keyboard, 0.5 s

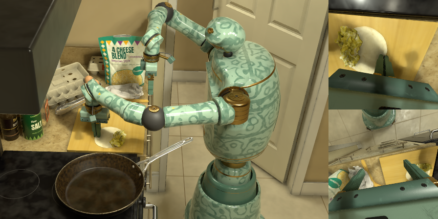R -13 1015 1690, 0 100 0, 1 0 -100, 110. L -227 1157 1515, 6 100 0, -99 6 15, 3. Camera 1171, 2 56 83, 100 -4 0

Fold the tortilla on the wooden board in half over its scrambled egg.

L> d4 r10 j1 z3
